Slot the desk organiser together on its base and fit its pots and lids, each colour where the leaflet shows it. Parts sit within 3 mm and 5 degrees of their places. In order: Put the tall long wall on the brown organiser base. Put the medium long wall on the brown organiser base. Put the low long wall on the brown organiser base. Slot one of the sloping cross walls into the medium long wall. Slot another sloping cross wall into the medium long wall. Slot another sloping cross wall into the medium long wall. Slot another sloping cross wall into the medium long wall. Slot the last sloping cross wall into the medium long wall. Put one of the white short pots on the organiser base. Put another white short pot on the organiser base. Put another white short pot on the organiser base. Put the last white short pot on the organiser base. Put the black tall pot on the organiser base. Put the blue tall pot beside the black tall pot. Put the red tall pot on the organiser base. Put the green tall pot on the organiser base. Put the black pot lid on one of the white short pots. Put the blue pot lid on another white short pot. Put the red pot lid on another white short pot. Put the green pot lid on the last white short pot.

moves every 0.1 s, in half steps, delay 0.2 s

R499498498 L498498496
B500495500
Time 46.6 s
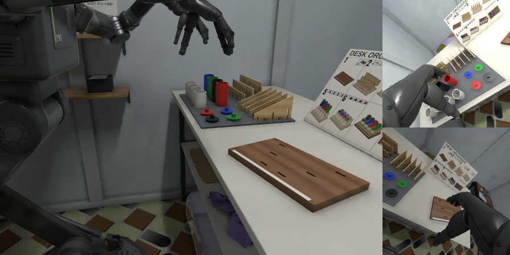C520 R508511427500600500599500514096t515488623i521606624m504606625r487607622l472604602e492478346 L499509520500600500401500486096t515512623i521394624m504394625r487393622l472396602e418498555

B501482500
B502467500
B502460501
B501464500
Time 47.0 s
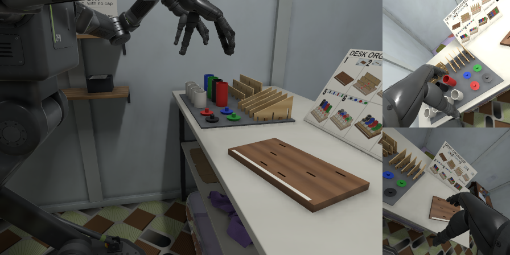C520 R509511424500600499599500514096t515488623i521606624m504606625r487607622l472604602e492478343 L499510517500600499401500486096t515512623i521394624m504394625r487393622l472396602e418498552

R497498499 L498496501 B501477500
hold
hold
L496504515
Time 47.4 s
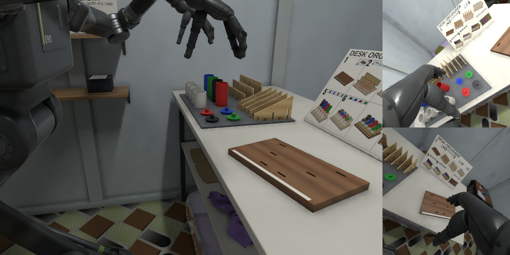C520 R512512407500600501599500514096t515488623i521606624m504606625r487607622l472604602e495478328 L502508500500600501401500486096t515512623i521394624m504394625r487393622l472396602e421498538

R498498496
hold
hold
hold
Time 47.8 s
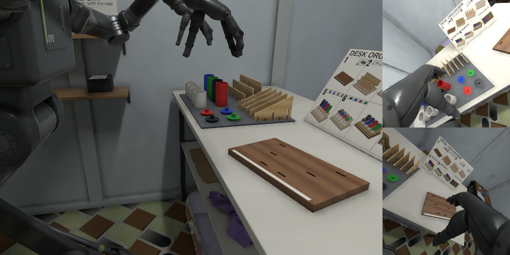C520 R511511411500600499599500514096t515488623i521606624m504606625r487607622l472604602e495478329 L502509504500600499401500486096t515512623i521394624m504394625r487393622l472396602e420498539

hold
hold
hold
R498500496 L498498496
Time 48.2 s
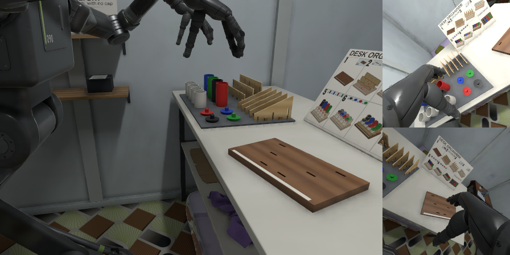C520 R511512410500600500599500514096t515488623i521606624m504606625r487607622l472604602e495478329 L502509503500600500401500486096t515512623i521394624m504394625r487393622l472396602e421498539

R500510496e501500497 L500508496e505520498
R500528496e504508498 L500526496e509542496
R499540498e508520499 L499540498e512558497
R497538499e509526500 L499538498e513558499
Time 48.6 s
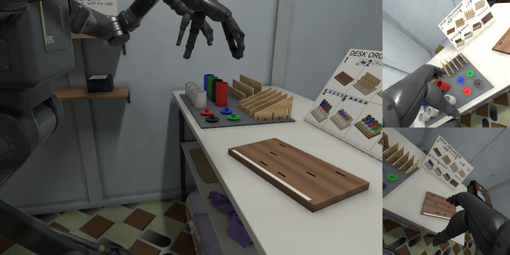C520 R511513410500600500599500514096t515488623i521606624m504606625r487607622l472604602e495478329 L502510503500600500401500486096t515512623i521394624m504394625r487393622l472396602e421499539

R497526499e506518499 L497526499e513544499
R498506496e502502499 L497506497e508524499
hold
hold
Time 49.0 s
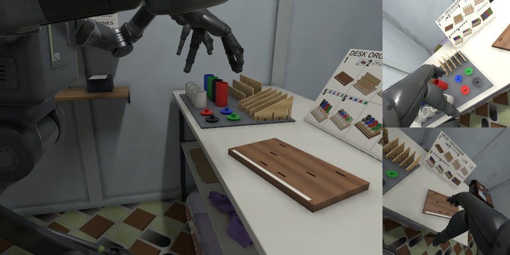C520 R511521410500600500599500514096t515488623i521606624m504606625r487607622l472604602e497482328 L502518503500600500401500486096t515512623i521394624m504394625r487393622l472396602e423510538

R497500497
hold
hold
L497500497
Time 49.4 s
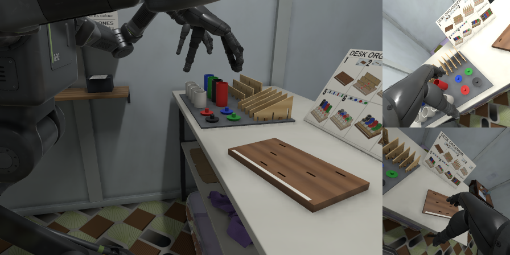C520 R511520410500600500599500514096t515488623i521606624m504606625r487607622l472604602e496482328 L502517503500600500401500486096t515512623i521394624m504394625r487393622l472396602e424511538

L496512495499498503500
L493532494497496508500
L487556490495494513500
L480578489493492518500
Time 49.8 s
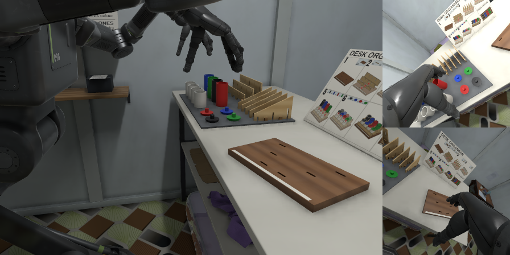C520 R511520410500600500599500514096t515488623i521606624m504606625r487607622l472604602e497482328 L501519503498600499401498485096t515512623i521394624m504394625r487393622l472396602e423511538

L472596486491488524500e480534494
L461612482488486527500e474538492
L448622477490484531500e467536495
L433630477491482533500e460536494
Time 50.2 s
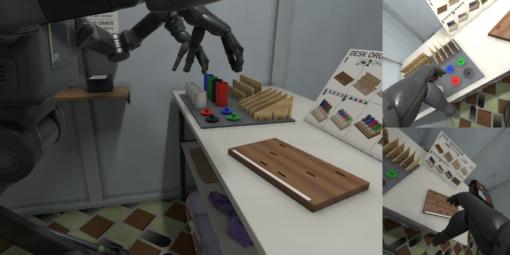C520 R511520410500600500599500514096t515488623i521606624m504606625r487607622l472604602e496482328 L497537500484598493404483479096t515512623i521394624m504394625r487393622l472396602e420516537

L421630476491482535500
L409628473490482537500
L402618472492482536500e453526493
L397608471493480534500e452526491
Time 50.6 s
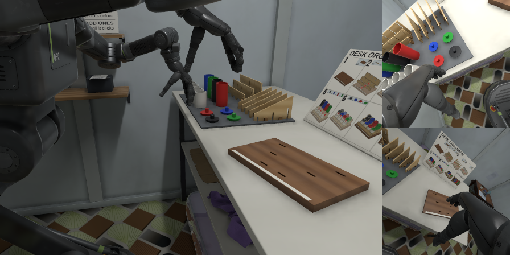C520 R511520410500600500599500514096t515488623i521606624m504606625r487607622l472604602e496482328 L482563495463591482414459470096t515512623i521394624m504394625r487393622l472396602e412523536

L397592471496482530500e455520492
L403576475498486529500e460514494
L411562478499488527500e464510494
L427546480498490521500e471506493
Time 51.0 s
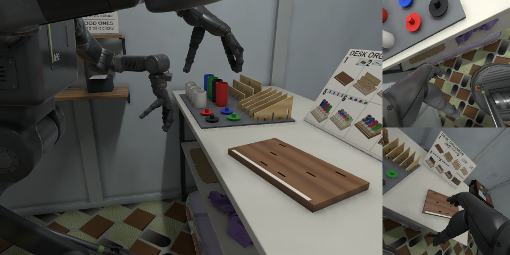C520 R511520410500600500599500514096t515488623i521606624m504606625r487607622l472604602e497482328 L460585489446579472431439462096t515512623i521394624m504394625r487393622l472396602e402528535

L444532483498492516500e476506495
L465518490500494509500
L485506496500498504500
hold
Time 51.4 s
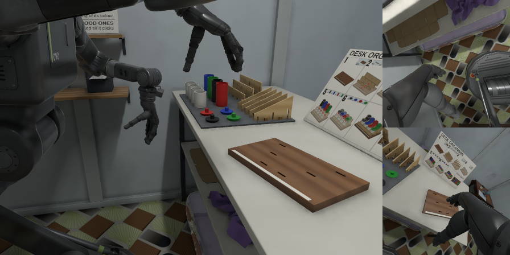C520 R511520410500600500599500514096t515488623i521606624m504606625r487607622l472604602e496482328 L446594486437571467443430458096t515512623i521394624m504394625r487393622l472396602e396529533

L499498498
hold
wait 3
L499496498
hold
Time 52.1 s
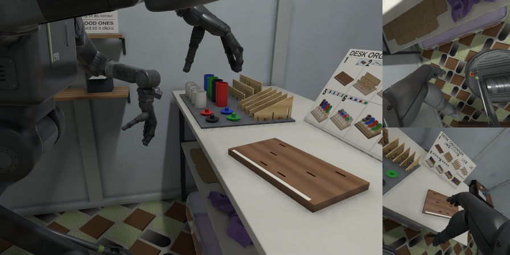C520 R511520410500600500599500514096t515488623i521606624m504606625r487607622l472604602e496482328 L445594486437570467443429458096t515512623i521394624m504394625r487393622l472396602e395530533

hold
L501498497
hold
hold
hold
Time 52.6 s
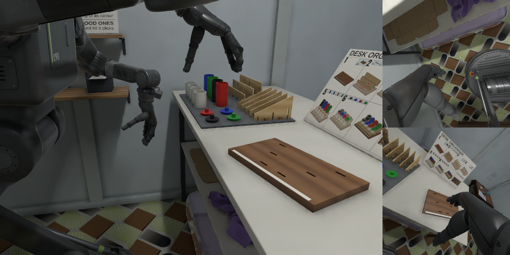C520 R511520410500600500599500514096t515488623i521606624m504606625r487607622l472604602e496482328 L445594485437570467443429458096t515512623i521394624m504394625r487393622l472396602e395529533

L504502494497498499500
L514510487493494494500
L528522479487490490500
L542534470479484487500e492544473
L554544463474478485500e486560460
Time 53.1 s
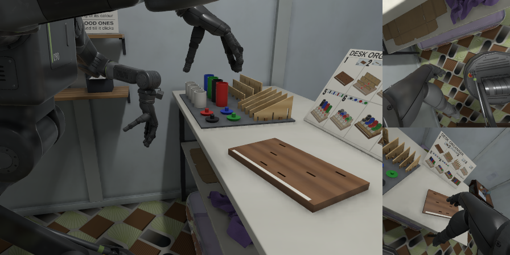C520 R511520410500600500599500514096t515488623i521606624m504606625r487607622l472604602e496482328 L447595484439570463443429459096t515512623i521394624m504394625r487393622l472396602e395531533

L563554459469472481500e484566450
L570560460468466477500e480568441
L567568463467458475500e473572431
L563578470467452475500e468572418
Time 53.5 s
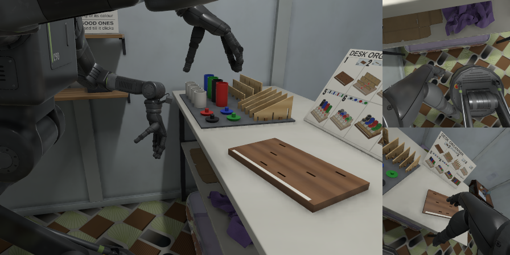C520 R511520410500600500599500514096t515488623i521606624m504606625r487607622l472604602e496482328 L459605476455567441441428464096t515512623i521394624m504394625r487393622l472396602e393541525

L554588478470446476500e465570408
L538596487476442480500e462562401
L516606491480440485500e459556394
L493614494484438489500e458546387
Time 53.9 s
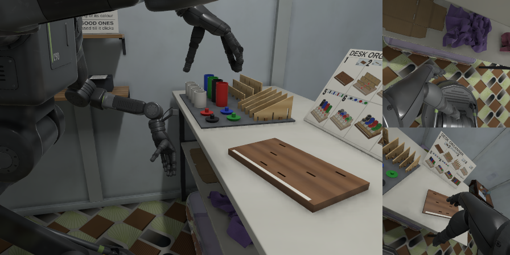C520 R511520410500600500599500514096t515488623i521606624m504606625r487607622l472604602e496482328 L473621469489554417442428461096t515512623i521394624m504394625r487393622l472396602e388556509

L468620492487438495500e459538385
L447618489492440501500e461526388
L430610481496446506500e467516397
L420600477500452509500e470508404
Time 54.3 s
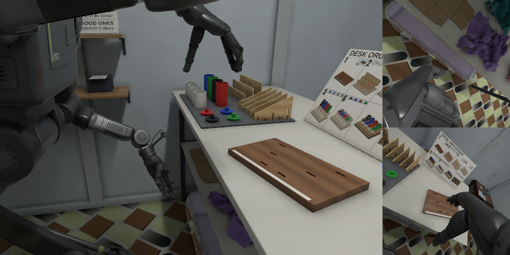C520 R511520410500600500599500514096t515488623i521606624m504606625r487607622l472604602e496482328 L472644468529544415458426448096t515512623i521394624m504394625r487393622l472396602e381566488

L417586471500460511500e476504417
L423568471501468513500e480500430
L438550473502476510500
L456532480501484508500
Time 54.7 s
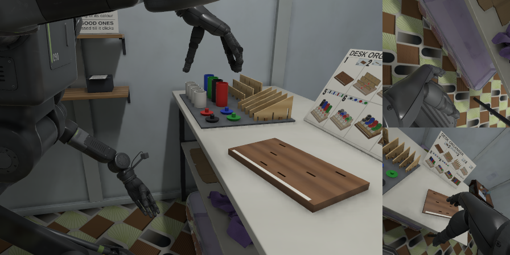C520 R511520410500600500599500514096t515488623i521606624m504606625r487607622l472604602e496482328 L457664463551545427480423439096t515512623i521394624m504394625r487393622l472396602e375568469

L476516491502490505500
hold
L500500500500500500500
L502500499
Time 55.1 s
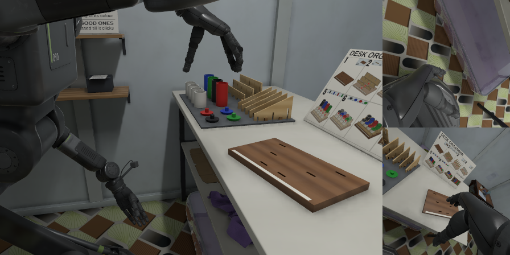C520 R511520410500600500599500514096t515488623i521606624m504606625r487607622l472604602e496482328 L449670460556549433491423437096t515512623i521394624m504394625r487393622l472396602e373568461

hold
hold
B502504503
B506513510
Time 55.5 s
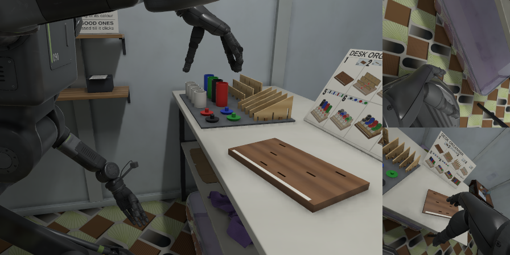C520 R511520410500600500599500514096t515488623i521606624m504606625r487607622l472604602e496482328 L449670460556548433490423437096t515512623i521394624m504394625r487393622l472396602e373568461

B511524518
B516534526
B520543533
B523550538
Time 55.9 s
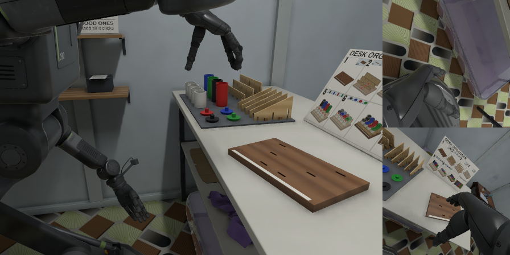C520 R512520420500600500598500518096t515488623i521606624m504606625r487607622l472604602e500482336 L449670469559548435493423436096t515512623i521394624m504394625r487393622l472396602e373568466

B525556542
B526560545
B527562546
B527562546
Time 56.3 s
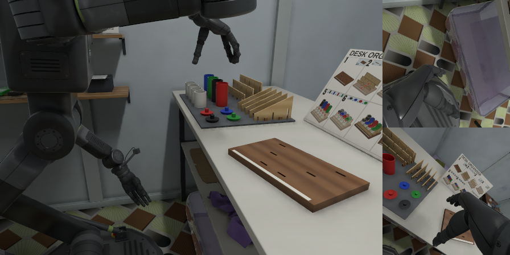C520 R516520457500600500596500529096t515488623i521606624m504606625r487607622l472604602e513482369 L448670497566548442500423436096t515512623i521394624m504394625r487393622l472396602e372568484

B526561546
B524556543
B522550538
B520543533
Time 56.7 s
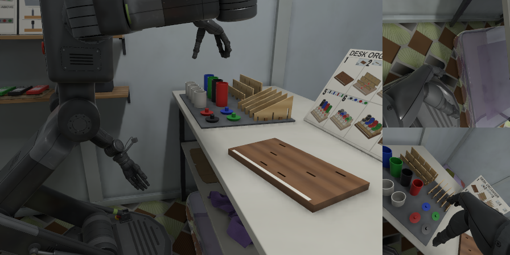C520 R515520500500600500591500542096t515488623i521606624m504606625r487607622l472604602e524482412 L442670530573548451509423437096t515512623i521394624m504394625r487393622l472396602e368568507

B516534526
B511524519
B507515511
hold
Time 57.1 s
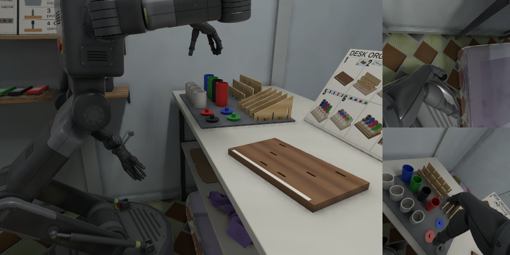C520 R511520528500600499587500550096t515488623i521606624m504606625r487607622l472604602e528482444 L435670552577548458514423438096t515512623i521394624m504394625r487393622l472396602e364568523

hold
hold
hold
hold
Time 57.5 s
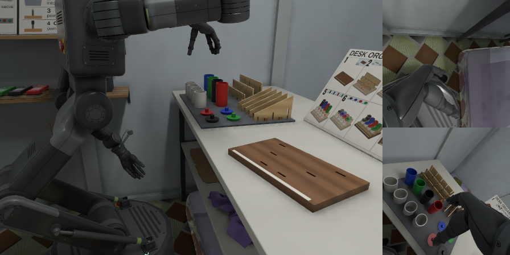C520 R510520531500600500586500551096t515488623i521606624m504606625r487607622l472604602e528482450 L434670554578548459515423438096t515512623i521394624m504394625r487393622l472396602e363568526

hold
hold
L500498500
hold
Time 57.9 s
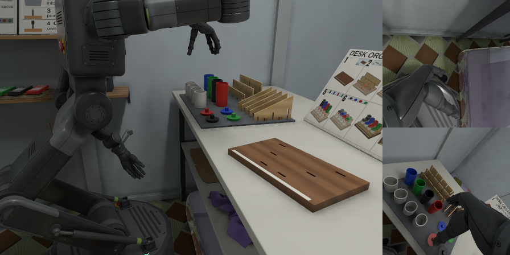C520 R510520531500600500586500551096t515488623i521606624m504606625r487607622l472604602e528482450 L434670554578548459515423438096t515512623i521394624m504394625r487393622l472396602e363568526

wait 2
R500500500501500502500
R496502502502502505500
R490506507505504511500
R484510509509506516500e501506497
R477512512512508523500e501504493
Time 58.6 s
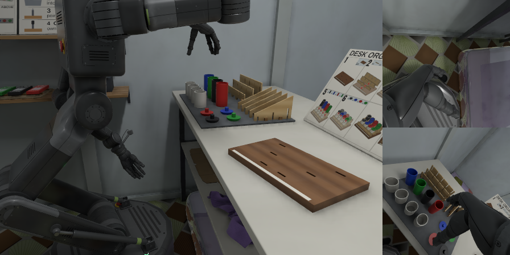C520 R509520532498600501587502550096t515488623i521606624m504606625r487607622l472604602e528482450 L434670554578548459515423438096t515512623i521394624m504394625r487393622l472396602e363568526

R471512513516512530500e500506491
R463514516517516538500e501516493
R458514519518520545500e502516490
R453512521519526553500e502520490
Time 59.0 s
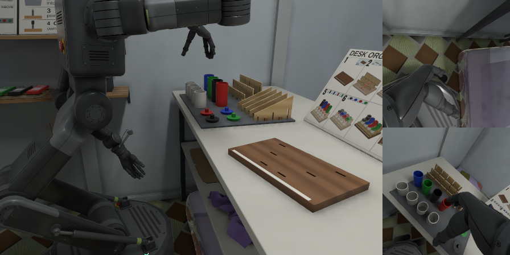C520 R503523535480597511589513545096t515488623i521606624m504606625r487607622l472604602e528484449 L434670554578548459515423438096t515512623i521394624m504394625r487393622l472396602e363568526

R446504522520530559500e502520486
R443500524519534568500e502526486
R444492523517538573500e501522482
R445484525514544581500e502526479
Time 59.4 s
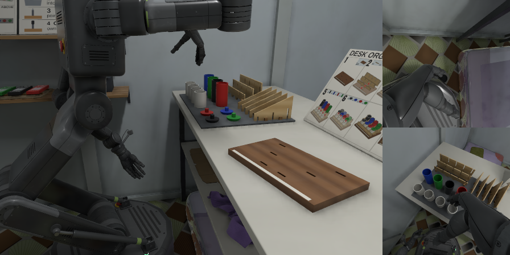C520 R492524540450581530585541532096t515488623i521606624m504606625r487607622l472604602e529488447 L434670554578548459515423438096t515512623i521394624m504394625r487393622l472396602e363568526

R450474525511548589500e500528480
R457468526505552594500e501532482
R468458525501554600500e499530478
R478452525497556606500e497530475
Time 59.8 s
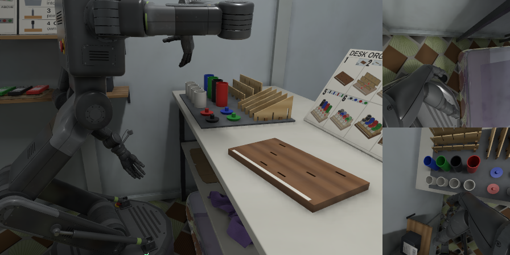C520 R480519546427539557555582514096t515488623i521606624m504606625r487607622l472604602e529493444 L434670554578548459515423438096t515512623i521394624m504394625r487393622l472396602e363568526

R494448525492556613500e497532473
R508446523488556619500e496534476
R525448522483554624500e495534474
R539454518480552627500e494534472
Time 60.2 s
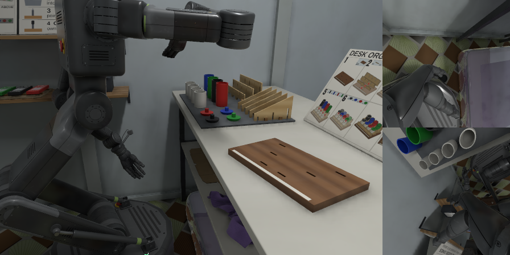C520 R476507552446490583484599501096t515488623i521606624m504606625r487607622l472604602e529499439 L434670554578548459515423438096t515512623i521394624m504394625r487393622l472396602e363568526

R553460516477550631500
R565470513478546632500
R576478508479542634500
R585490504482540635500
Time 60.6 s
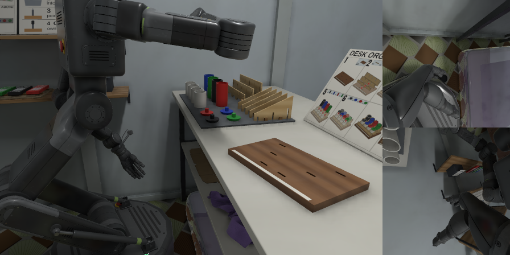C520 R487498556498478598413549509096t515488623i521606624m504606625r487607622l472604602e528505434 L434670554578548459515423438096t515512623i521394624m504394625r487393622l472396602e363568526

R590502499485538632500
R593514493488536630500
R594524489492536629500e488528473
R593532482496536624500e489522474
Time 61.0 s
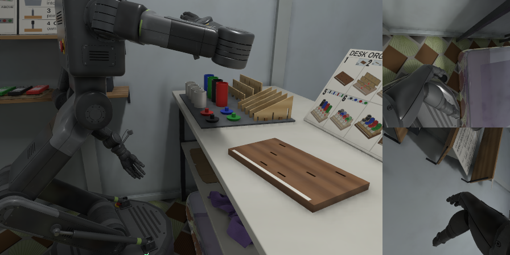C520 R506498557534509594414462535096t515488623i521606624m504606625r487607622l472604602e526510429 L434670554578548459515423438096t515512623i521394624m504394625r487393622l472396602e363568526

R587538479500534618500e489518476
R584548473504536612500e489520476
R580552469506538607500e488518477
R572556465508538597500e488516479
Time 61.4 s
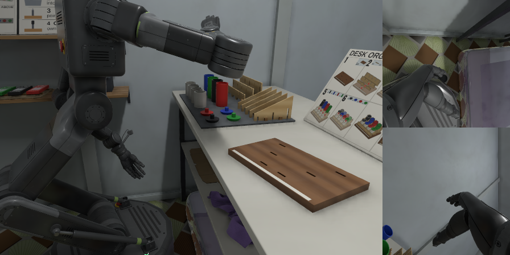C520 R525506552532543584484415550096t515488623i521606624m504606625r487607622l472604602e523515423 L434670554578548459515423438096t515512623i521394624m504394625r487393622l472396602e363568526

R565556464511536587500e489512481
R558558463512536580500e490512483
R553556461510536572500e491510484
R545554463509534564500e493508485
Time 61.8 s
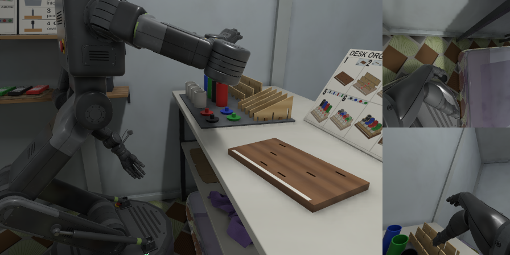C520 R539518545519556581553425539096t515488623i521606624m504606625r487607622l472604602e521518419 L434670554578548459515423438096t515512623i521394624m504394625r487393622l472396602e363568526

R536550464508532553500e494506487
R529544467507530545500e494504487
R524538472506526537500e494504492
R518530477504520529500e495504494
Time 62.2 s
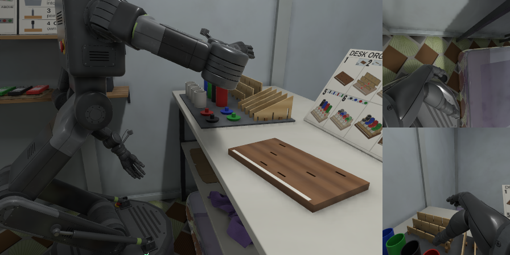C520 R547530537514557581587454518096t515488623i521606624m504606625r487607622l472604602e519520415 L434670554578548459515423438096t515512623i521394624m504394625r487393622l472396602e363568526

R513524481504516523500e498504495
R508514488502510514500
R505506496501504506500
hold
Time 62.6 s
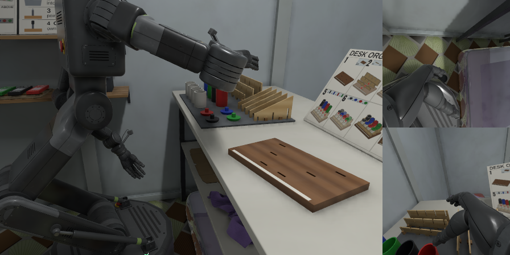C520 R551536532513557581596472503096t515488623i521606624m504606625r487607622l472604602e518521414 L434670554578548459515423438096t515512623i521394624m504394625r487393622l472396602e363568526

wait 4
R500498504
hold
hold
hold
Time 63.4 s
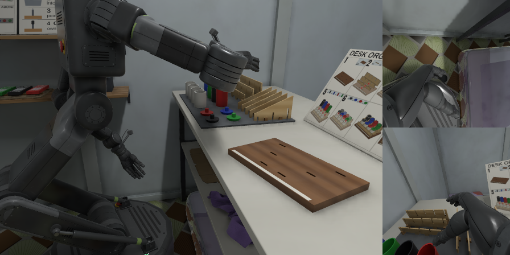C520 R551536532513557581596474503096t515488623i521606624m504606625r487607622l472604602e518521414 L434670554578548459515423438096t515512623i521394624m504394625r487393622l472396602e363568526

hold
Ri501500500r500493501l500499501
Ri502500500m501500500r500467498l502482507
Ri502500500m502500500r502439474l505451500
Rr502445453l507437474
Rr504469452l505457454
